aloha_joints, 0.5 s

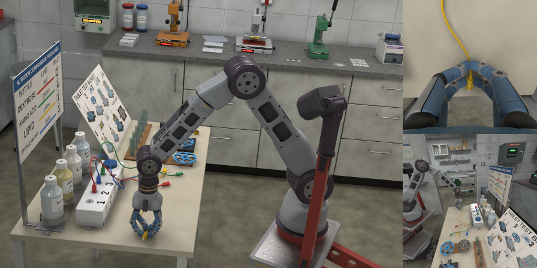R joints -35 31 111 -1 39 -166, 731 295 15, 0 -1 -100, -93 -38 0, 0, tips 19 -4 146, 18 5 147, -18 12 145, -18 -13 145. Torso joints 330. Base. Camera -1 1514 1025, 38 -82 -42, -89 -45 7
[-0.613, 0.535, 1.933, -0.013, 0.675, -2.904, 0.00, 0.019, -0.004, 0.146, 0.018, 0.005, 0.147, -0.018, 0.012, 0.145, -0.018, -0.013, 0.145, 0.330, 0.000, 0.000, 0.000]

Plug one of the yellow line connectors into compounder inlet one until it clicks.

[-0.687, 0.462, 1.890, -0.299, 0.769, -2.744, 0.00, 0.019, 0.021, 0.131, 0.018, -0.030, 0.123, -0.018, -0.020, 0.126, -0.018, 0.020, 0.126, 0.330, 0.000, 0.000, 0.000]
